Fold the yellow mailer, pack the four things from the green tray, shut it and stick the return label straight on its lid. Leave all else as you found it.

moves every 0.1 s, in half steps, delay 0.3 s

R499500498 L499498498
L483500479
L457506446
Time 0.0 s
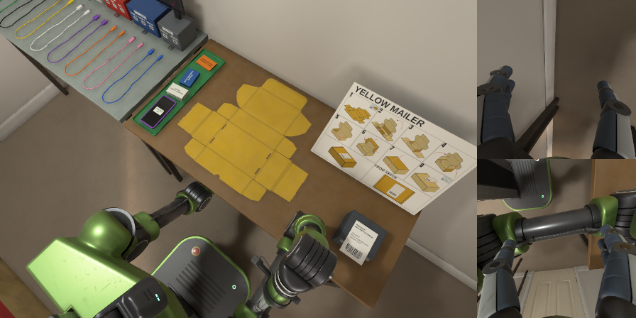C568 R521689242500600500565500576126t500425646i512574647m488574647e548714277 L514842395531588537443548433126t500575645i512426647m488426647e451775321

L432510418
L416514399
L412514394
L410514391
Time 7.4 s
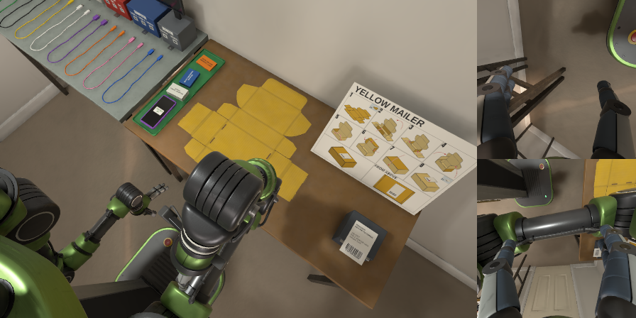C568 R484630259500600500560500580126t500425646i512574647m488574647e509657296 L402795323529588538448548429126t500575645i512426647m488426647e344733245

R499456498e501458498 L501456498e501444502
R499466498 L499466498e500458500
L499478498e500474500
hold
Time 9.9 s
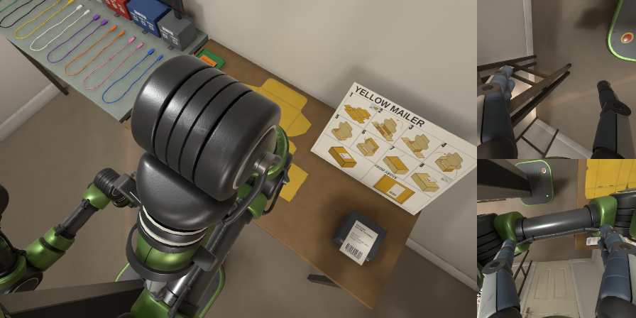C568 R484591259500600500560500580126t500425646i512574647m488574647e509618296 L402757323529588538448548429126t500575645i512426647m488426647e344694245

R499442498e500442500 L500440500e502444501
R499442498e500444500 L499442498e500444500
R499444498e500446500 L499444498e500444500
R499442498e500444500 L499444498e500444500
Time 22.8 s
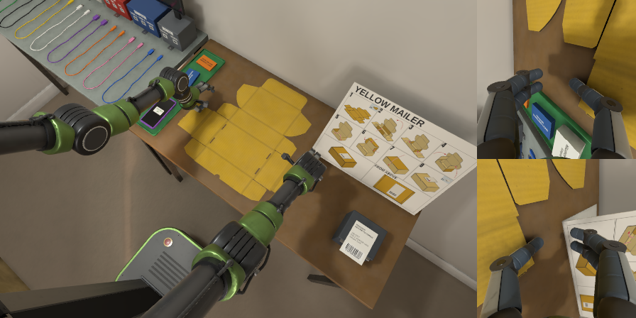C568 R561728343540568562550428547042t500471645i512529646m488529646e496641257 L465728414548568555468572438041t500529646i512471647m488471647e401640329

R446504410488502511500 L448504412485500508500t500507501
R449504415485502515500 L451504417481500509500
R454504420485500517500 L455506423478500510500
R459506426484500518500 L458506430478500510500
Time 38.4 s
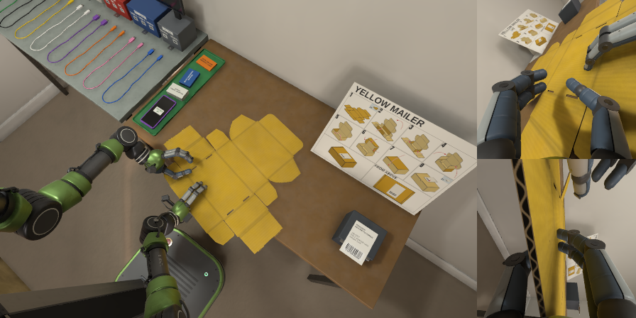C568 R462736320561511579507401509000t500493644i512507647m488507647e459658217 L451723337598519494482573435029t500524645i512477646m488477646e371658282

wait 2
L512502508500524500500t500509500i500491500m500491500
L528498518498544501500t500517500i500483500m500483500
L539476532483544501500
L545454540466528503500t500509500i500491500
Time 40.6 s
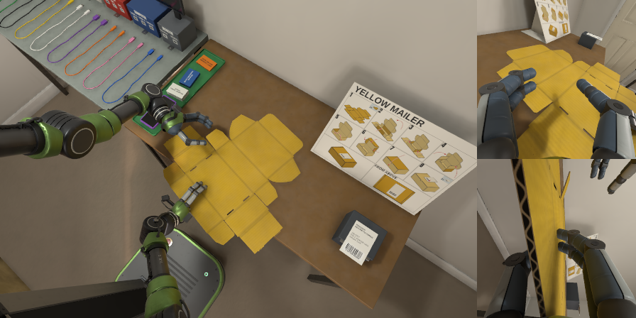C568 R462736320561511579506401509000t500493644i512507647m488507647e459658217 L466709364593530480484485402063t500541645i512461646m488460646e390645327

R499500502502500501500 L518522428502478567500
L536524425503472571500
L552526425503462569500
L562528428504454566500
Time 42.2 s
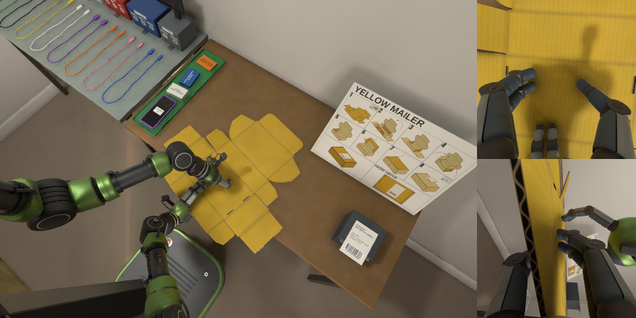C568 R462736320561510579507401508000t500493644i512507647m488507647e459658218 L481731333529590532565507424061t500539645i512461646m488460646e381658287

Lt500504502m500501501
Lt500505502
Rt500517491i500486494m500488495 Lm500502501
Rt500506497i500495498m500496498 Lt500506501
Rt500499500i500501500m500501500
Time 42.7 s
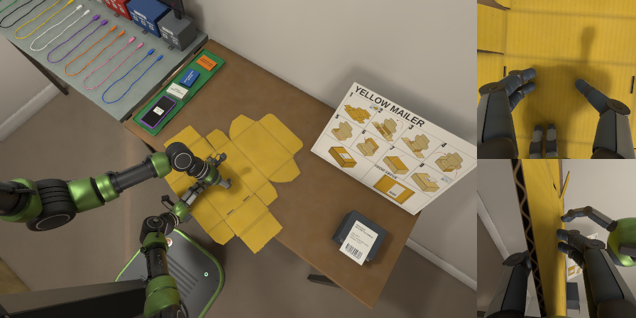C568 R462736320561510579507401508000t500493644i512507647m488507647e459658218 L482731332529590532565506424061t500538645i512461646m488459646e381658287

Rt500498500i500502500m500502500 Lt500507501m500502501
Rt500497500i500503500m500503500
Rt500496500i500504500m500504500 Lt500507501
R502500501t500487501i500513500m500513500 Lt500508501
Rt500479501i500519499m500520500 Lt500508502
Ri500518499m500518500
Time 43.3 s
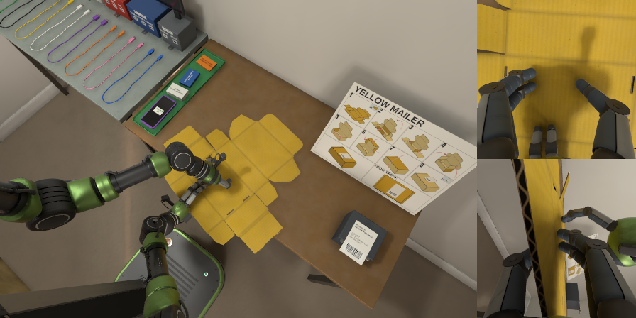C568 R462736320561510579507401508004t500489644i512510647m488510647e459658218 L481731333529590532565506424061t500539645i512461646m488460646e381658287

hold
Lt500509501
Ri500502500
R503500497
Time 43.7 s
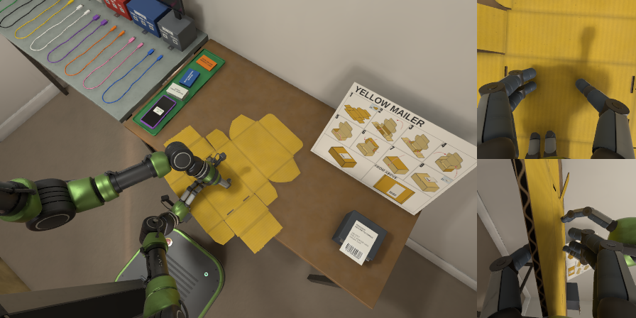C568 R462736320561510579507401508042t500469645i512528647m488529647e459658218 L481731333530590532564506424061t500539646i512461646m488461647e381658287

R507496477498500508500 Lt500510501
R511492453496500513500
R515488433494502521500
R517484424493502523500 Lt500510500
R518484422493502525500 Lm500500501
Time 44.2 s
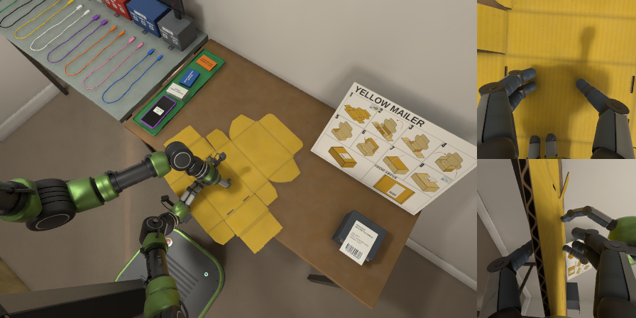C568 R462736319561512579508401508047t500467645i512531646m488532647e461658214 L481731333530590532564506424061t500540646i512461646m488461647e381658287

R518484422493502523500 Lt500511500
R517484424495502524500
R517484424495502524500 Lm500499500
R517484424495502526500 L498522499501500504500
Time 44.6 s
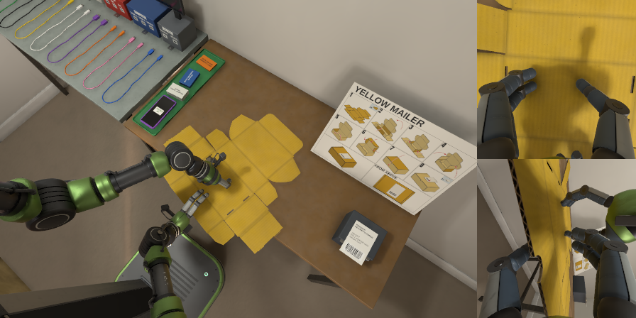C568 R465734307559522577521403512047t500467645i512531646m488532647e468657199 L481731333529590532565506424062t500540645i512461646m488461647e381658287

R517482426493502523500
R513470446495502517500 Lt500511501
R510454472 Lm500498501
R510442494
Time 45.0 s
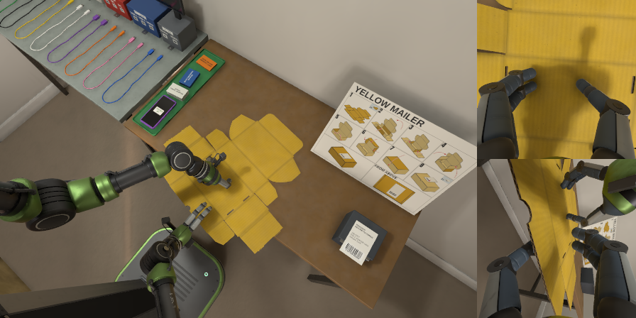C568 R467731294556532576534407515047t500467645i512531646m488532647e474652186 L481731333529590532565506424062t500540645i512461646m488461646e381658287

R514440508 Lt500512501
R522442519t500502500
R528444525
R534450533t500507500
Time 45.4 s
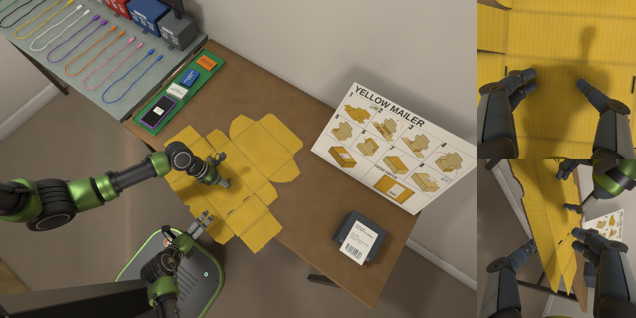C568 R468726289555537575539409516049t500466645i512531646m488532647e476650180 L481731333529590532565506424062t500540645i512461646m488461647e381658287

R541458539 Lm500496500
R546468544t500509499
R549478547t500510499
R552490550t500510498 Lm500496501
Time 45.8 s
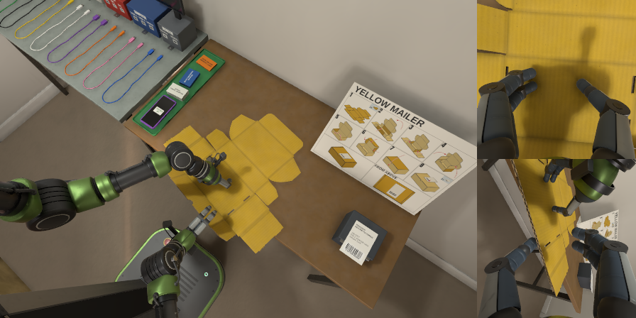C568 R472717292555537575539410516053t500462646i512531646m488532647e472649177 L481731333529590532565506424062t500541646i512461646m488462647e381658287

R553502548t500510499 Lt500511500
R551516546t500508499 Lt500510500
R549524541
R535522531
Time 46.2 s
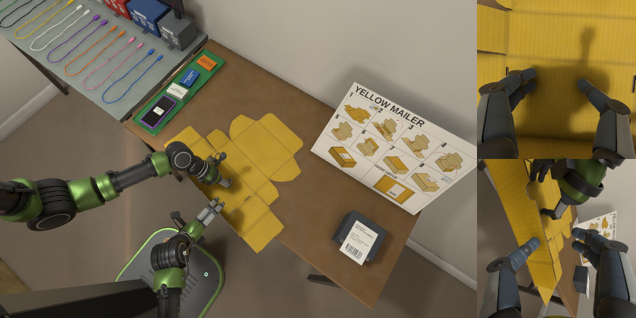C568 R479713298555538575539410517049t500466646i512531646m488532647e464650178 L482731333530590532565506424064t500542646i512461646m488460647e381658288

R522514519t500501500 Lt500509500m500497500
R510508509t500499500
Rt500498500 Lt500508500
Rt500497501
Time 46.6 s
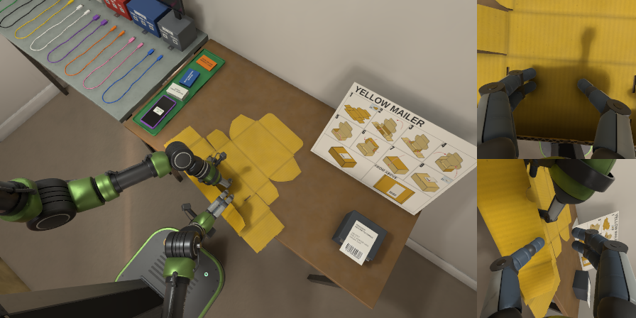C568 R486716305555537575539409516042t500473645i512531646m488532647e458653184 L482731333529590533565506424065t500542646i512461646m488460647e381658288

Rt500496501
Rt500495501 Lm500498501
Rt500495501 Lt500508501
Rt500494501 Lt500507501
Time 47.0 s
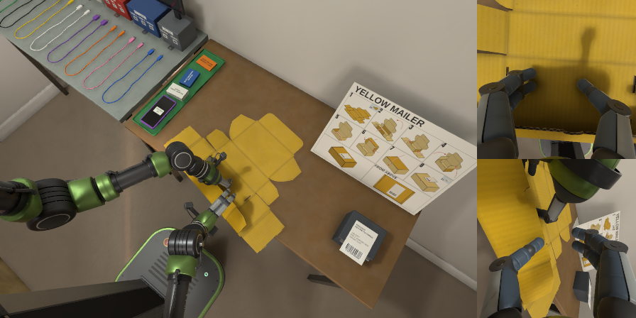C568 R487716305555537575539409516043t500472644i512531646m488532647e458653184 L482731333530590533565506424065t500542645i512461646m488460646e382658288

Rt500493502
Rt500493502
Rt500492502
Rt500492501 Lm500499500
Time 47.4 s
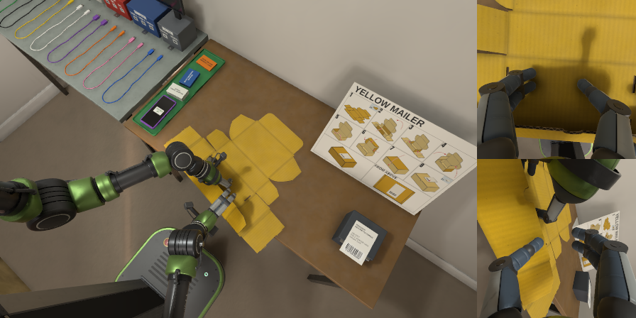C568 R487716305555537575539409516044t500471645i512531646m488532647e458653184 L482731333529590533565506424064t500542645i512461646m488460647e382658288

Rt500491501
Lt500507500
Rt500490501
Lt500506500
Rt500490501 Lt500506501m500500501
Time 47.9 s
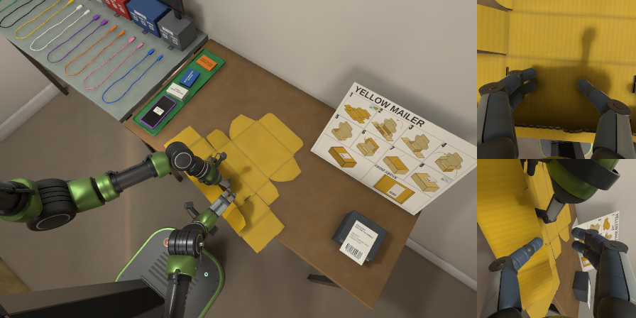C568 R487716305555537575539409516045t500470645i512531646m488532647e458653184 L482731333530590533565506424064t500542645i512461646m488460647e382658288

Rt500489501
hold
Rt500489501 Lt500506501
Rt500488501 Lt500505501
hold
Lm500501500
Rt500488501
Rt500487501
hold
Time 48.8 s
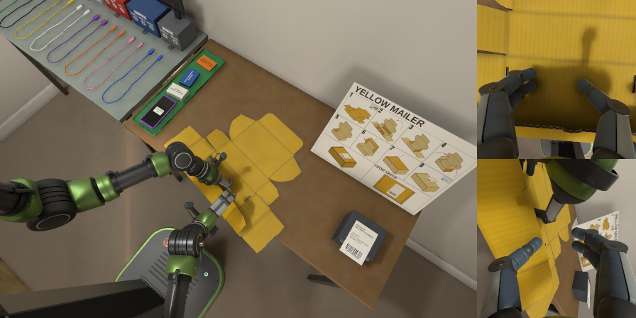C568 R487716305555536575539409516046t500469645i512531646m488532647e458653185 L482731333529590533565506424064t500541646i512461646m488459647e382658288

Lt500505501
Lm500502500
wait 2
Rt500490501
Rt500491501
Lt500504500
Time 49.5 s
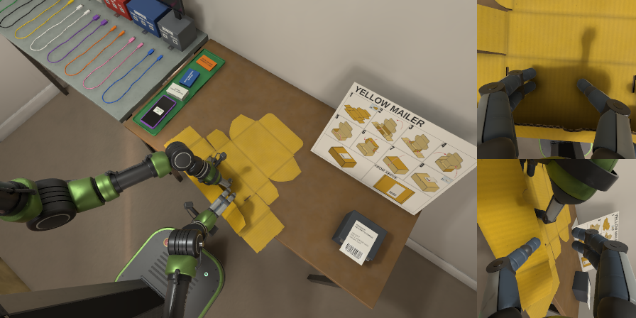C568 R487716305555537575539409516049t500466645i512531646m488532647e458653184 L482731333530590532565506424064t500542645i512461646m488460646e382658288

hold
Rt500491502 Lm500503500
Lt500503501
Rt500492501
Rt500492501
hold
Rt500492501
R502506501 Lt500503501
R496498491500498500500t500493501 Lm500504500
R486490477500496500500
R468486460t500494500
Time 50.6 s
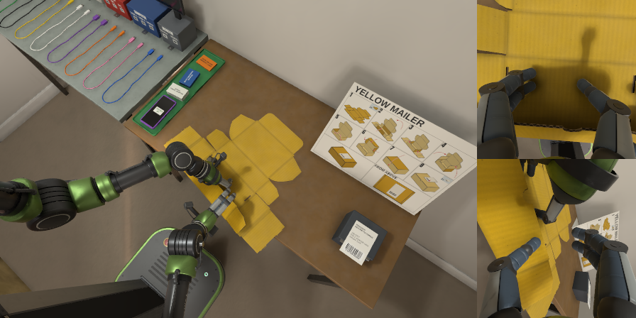C568 R487716305555537575539409516048t500466646i512531646m488532647e458653184 L482731333530590532565506424064t500541645i512461646m488460646e382658288

R449486446
R436502438t500499499 Lt500502501
R439516435498502501500t500501499
R475510428485512510500t500505499
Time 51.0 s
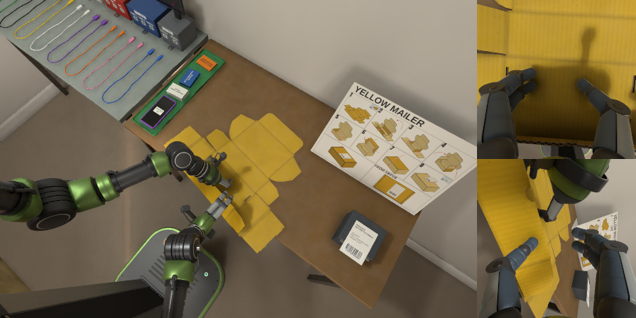C568 R483714300554537576539409516054t500461646i512531646m488532647e460651179 L482731333530590532565506424064t500541646i512461646m488460646e381658288

R517498418471526521500t500506500
R549490414461530528500
R563494418455526533500
R573510431458518532500t500501500 Lm500505500
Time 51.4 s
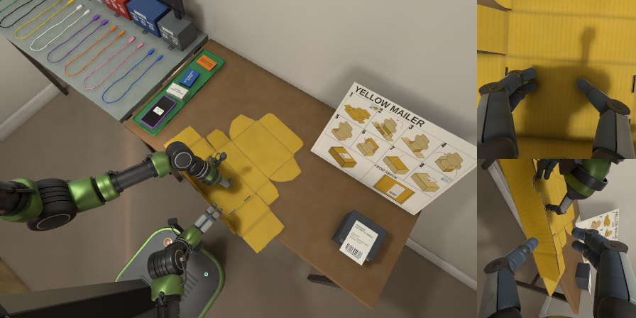C568 R477715289556544570544412520050t500464645i512531646m488532647e467648173 L482731333530590532565506424063t500541646i512461646m488460646e381658288

R582528446465510529500
R591544457473504523500
R596558463478502519500
R596568463479500515500 L492514498
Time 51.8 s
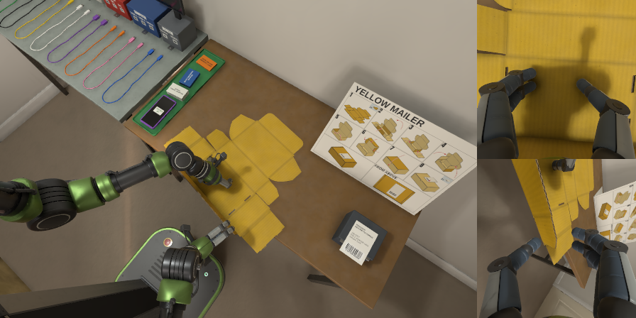C568 R488716276554567551560427532048t500467646i512531646m488532647e449647172 L482731333530590532565506424063t500541646i512461646m488460646e382658288

R589572463481500515500 L494508498t500502500m500504501
R571554476487500511500 L495506496
R550530493492500506500
R531512507 L495506496501500504500m500501500
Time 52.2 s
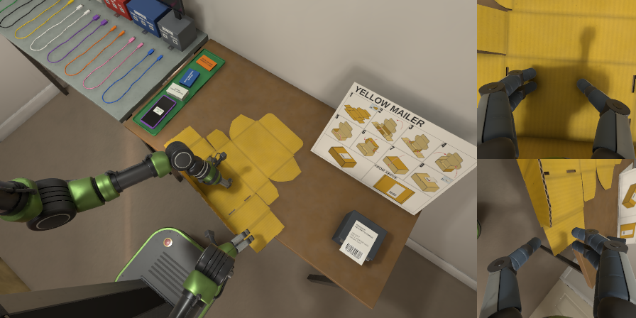C568 R501725271548576544567436539048t500467646i512531646m488532647e439650183 L482731333530590532565506424063t500541646i512461646m488462647e381658288

R523502513498498499500 L493508496501498502500t500501500
R520500512498494499500 L492508498501494502500m500499499
R523498515500490500500 L490506497501492502500m500497499
R526500518500486500500 L490506497499488502500
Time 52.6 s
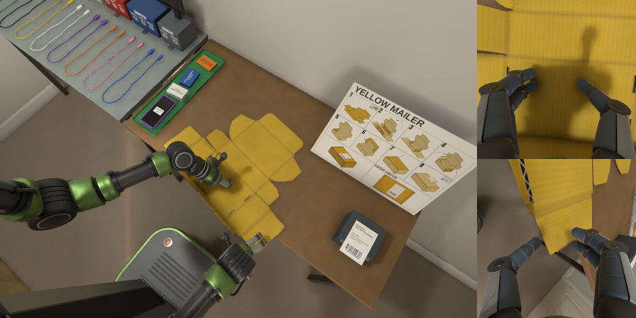C568 R509730270544580540569441542048t500467646i512531646m488532647e439654194 L482731333528590533565507425062t500542646i512461646m488463647e381658287

R529500521500484500500 L490506499499484502500t500499500m500498500
R533500524500482500500 L490506499499482502500
R531500523500482500500t500502500 L490506499501482502500
R527500522501484498500 L490506499501484502500
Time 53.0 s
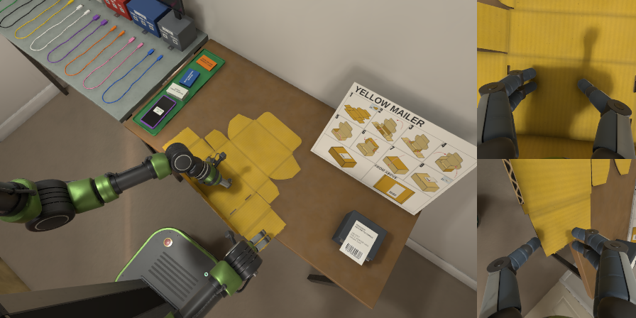C568 R513730272541580543566441547049t500466646i512531646m488532647e442655198 L481731333526590534570507429064t500542645i512461646m488461646e380658287

R522498519501486498500 L490506499501486502500t500499501
R515498515500490500500 L490506499501490502500
R510500509500492500500t500502499
hold
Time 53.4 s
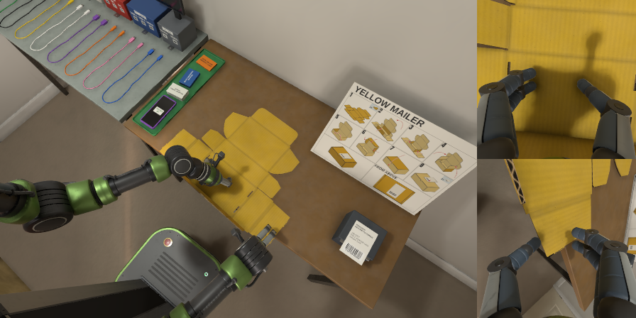C568 R518730276537580547561441553048t500467646i512531646m488532647e445656203 L480731333523590537577507436064t500542645i512461646m488461646e379658286

Lt500499500
Rt500501500
Lt500499500
hold
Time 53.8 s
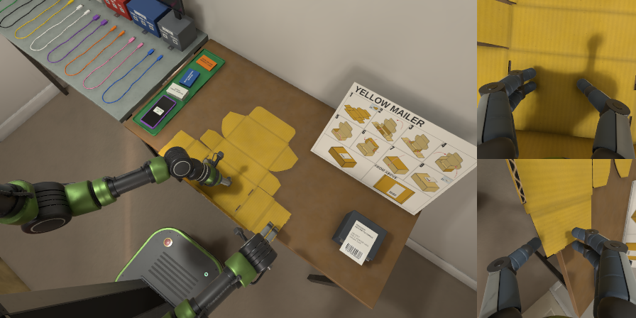C568 R519730277536580548559441555047t500468645i512531646m488532647e447657204 L480731333522590537578507438063t500541646i512461646m488461646e379658285

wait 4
R500500500
Lt500498500
hold
hold
R491492493t500500501i500496500m500495499 L494492498
R487482486i500495500m500495500 L494478498499500504500
R487466486m500495500 L495472495498502508500
R495454496501504502500t500500499i500495500m500495500 L498474491495504511500t500501500
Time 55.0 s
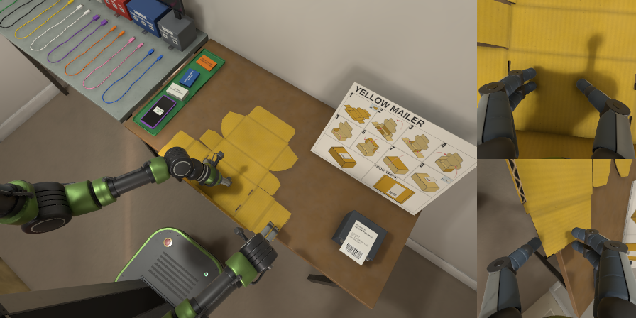C568 R519730277536580548559441555047t500467645i512531646m488531647e447657204 L479731333522590537578507438063t500540646i512461646m488461646e379658285

R509466527513522514500t500500499i500496500m500495500 L495484488494506515500
R525484559525542528500t500504499i500499500m500498500 L496490486493508517500
R541500582535558539500t500512497i500495498m500494498 L492494485493508517500
R550506593539564544500t500504500i500498500m500499500 L492496485493508517500
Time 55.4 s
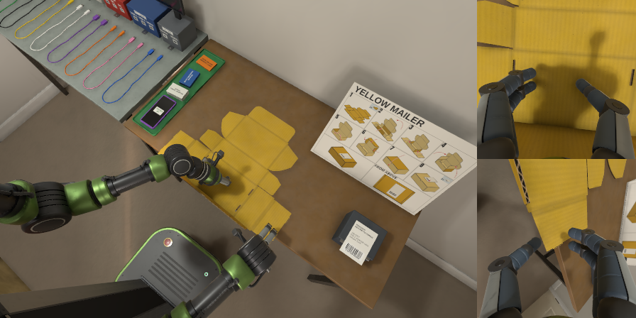C568 R518725276536580548560441554041t500467646i512525646m488525647e445656203 L479727332518592536577509437062t500540646i512461646m488461646e379658285

R556506595540568551500t500503501 L490498483493506517500
R556504595539568553500t500499501m500500501 L488498482493506519500
R559502592536566556500t500509498i500494499m500493498 L485498479493506519500
R560500590534564557500t500502500i500500501m500501500 L485498479493506519500
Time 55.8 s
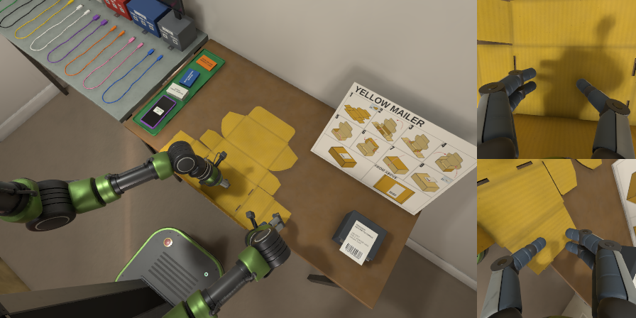C568 R525725289535578551583449522031t500474644i512522646m488521646e452658209 L478726330511594532573514433063t500540646i512461646m488461646e381658287

R558500587533562561500t500503500i500497500m500498500 L483498479493506519500
R556500582531562565500t500498501i500503500m500504501 L485496479493506519500
R551498577529562566500i500502500 L484496477495506519500
R548498574527560568500 L484496477495506519500
